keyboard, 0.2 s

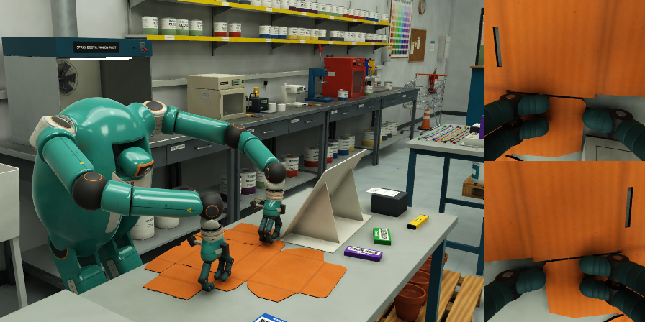R -64 636 1229, 6 99 10, 49 -12 86, 28, tips 0 -25 130, 12 21 131, -12 21 131. L 103 636 1539, -6 99 -9, 47 11 88, 28, tips 0 25 130, 12 -21 130, -12 -21 130. Base. Camera 1438, 0 23 97, 100 -1 0

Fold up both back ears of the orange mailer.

R> x15 thumb 0 2 0 L> x15 thumb 0 -1 0
